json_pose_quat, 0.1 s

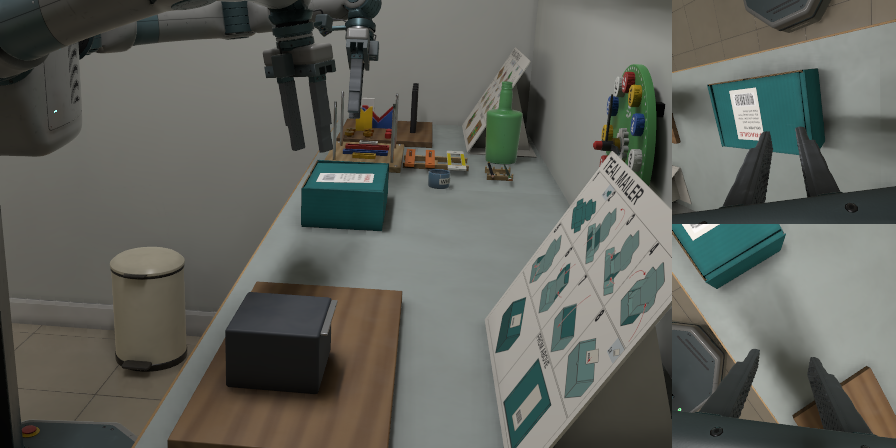R 588 -113 1042, 17 -1 -98, 70 -71 13, 60. L 665 298 1034, -5 -47 -88, 8 88 -48, 30. Base. Camera 641 -1500 1332, -1 95 -30, 100 1 3
{"right": {"position": [0.588, -0.113, 1.042], "rotation": [0.038, 0.921, 0.381, 0.078], "gripper": 0.060}, "left": {"position": [0.665, 0.298, 1.034], "rotation": [0.013, -0.043, -0.969, 0.245], "gripper": 0.030}, "base": [0.000, 0.000, 0.000]}

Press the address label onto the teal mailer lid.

{"right": {"position": [0.588, -0.112, 1.043], "rotation": [0.040, 0.920, 0.381, 0.079]}, "left": {"position": [0.669, 0.325, 1.042], "rotation": [0.013, -0.043, -0.969, 0.242]}}
